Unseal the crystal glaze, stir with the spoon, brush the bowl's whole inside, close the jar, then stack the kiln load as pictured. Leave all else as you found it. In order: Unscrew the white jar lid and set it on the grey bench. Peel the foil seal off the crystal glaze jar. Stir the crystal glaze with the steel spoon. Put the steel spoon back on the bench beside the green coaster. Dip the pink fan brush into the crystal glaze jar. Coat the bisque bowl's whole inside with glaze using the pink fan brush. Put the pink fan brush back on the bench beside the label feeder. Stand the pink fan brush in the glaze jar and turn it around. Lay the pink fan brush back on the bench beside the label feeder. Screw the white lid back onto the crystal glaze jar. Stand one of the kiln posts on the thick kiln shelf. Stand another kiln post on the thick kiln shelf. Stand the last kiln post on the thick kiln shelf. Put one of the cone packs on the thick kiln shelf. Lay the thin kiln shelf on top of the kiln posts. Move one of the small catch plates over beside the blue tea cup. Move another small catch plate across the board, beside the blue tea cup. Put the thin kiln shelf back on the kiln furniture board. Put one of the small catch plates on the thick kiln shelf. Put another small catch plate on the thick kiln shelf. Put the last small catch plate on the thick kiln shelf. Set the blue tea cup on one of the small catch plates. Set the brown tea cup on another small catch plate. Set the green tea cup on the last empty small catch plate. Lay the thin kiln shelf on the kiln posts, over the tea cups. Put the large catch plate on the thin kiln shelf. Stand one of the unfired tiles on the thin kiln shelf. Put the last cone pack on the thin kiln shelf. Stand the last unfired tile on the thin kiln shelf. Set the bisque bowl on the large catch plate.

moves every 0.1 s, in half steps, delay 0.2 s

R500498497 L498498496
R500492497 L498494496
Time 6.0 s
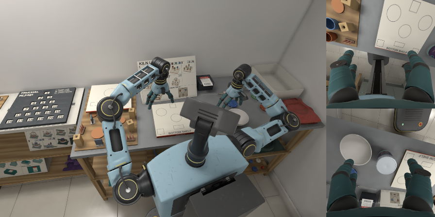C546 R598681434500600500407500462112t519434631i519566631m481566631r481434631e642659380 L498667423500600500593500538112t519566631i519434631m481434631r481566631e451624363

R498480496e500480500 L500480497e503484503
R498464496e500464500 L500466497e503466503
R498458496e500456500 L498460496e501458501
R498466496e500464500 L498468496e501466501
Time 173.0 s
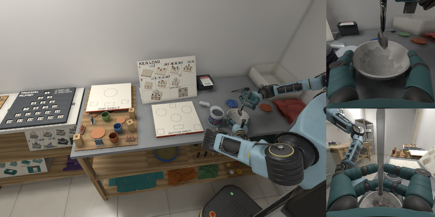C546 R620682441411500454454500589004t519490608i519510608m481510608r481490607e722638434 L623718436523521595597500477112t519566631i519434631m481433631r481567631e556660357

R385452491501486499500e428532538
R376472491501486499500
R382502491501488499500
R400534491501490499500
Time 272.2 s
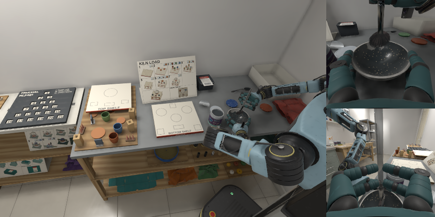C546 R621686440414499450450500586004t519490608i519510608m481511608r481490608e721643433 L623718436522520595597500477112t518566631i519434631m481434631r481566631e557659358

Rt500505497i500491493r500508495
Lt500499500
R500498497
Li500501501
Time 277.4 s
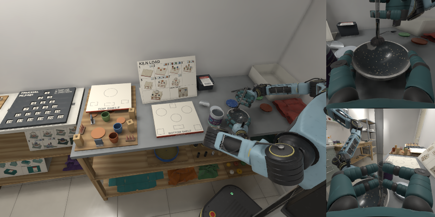C546 R622694454414499450450500586004t519489608i519510608m481510608r481490609e712652435 L623718436522521595597500477112t519566631i519434631m481434631r481566631e557659358

R493484507
R493478507
R492476509
R492480506
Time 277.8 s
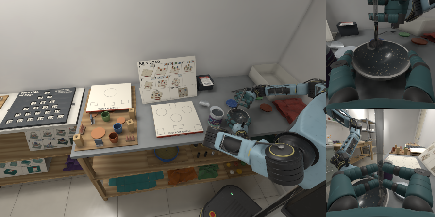C546 R621694455414499450450500586004t519489608i519510608m481510608r481490609e712652435 L623718436522520595597500477112t519566631i519434631m481434631r481566631e557659358

R492494500
R493510493
R492520488
R494524486i500492494m500492493r500509493
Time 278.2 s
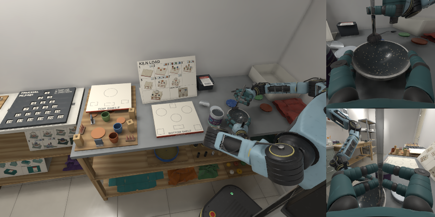C546 R620692455414499450450500586004t519489608i519510608m481510608r481489609e711651436 L623718436522520595597500477112t519566631i519434631m481434631r481566631e557659358

R495518488
R494508492
R493494496
R492482500
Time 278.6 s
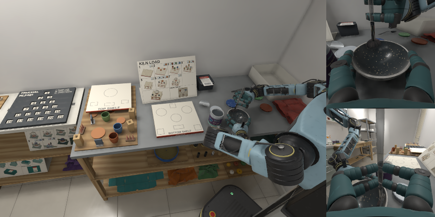C546 R619695454414499450450500586004t519489608i519510608m481510608r481489608e710653435 L623718436522521595597500477112t519566631i519434631m481434631r481566631e557659358

R490474502 Li500502500
R490474502
R491486498
R495502493 Li500501500
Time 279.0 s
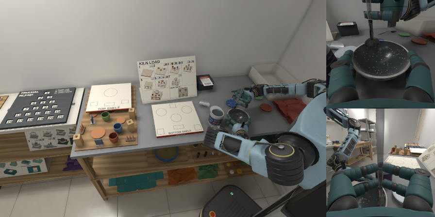C546 R617692454414499450450500586004t519489608i519510608m481510608r481489608e711652436 L623718436522520595597500477112t519566631i519434631m481434631r481566631e557659358

R497516489
R496522486
R498522482 Li500501501
R502514477
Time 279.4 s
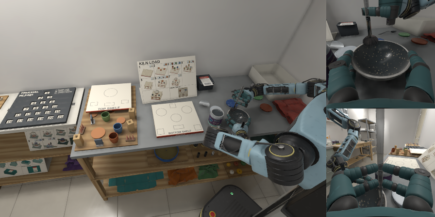C546 R616693453414499450450500586004t519489608i519510608m481510607r481489608e710653435 L623718436522521595597500477112t519566631i519434631m481434631r481566631e557659358

R512494465
R520472454
R525452445
R525444445
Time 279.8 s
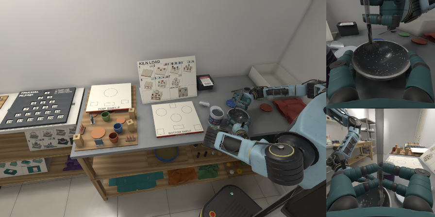C546 R617694449413499450450500587004t519489608i519510608m481510607r481489608e714651434 L623718436522520595597500477112t519566631i519434631m481434631r481566631e557659358

R518458462t500506496i500492495m500492495
R509478481
hold
hold
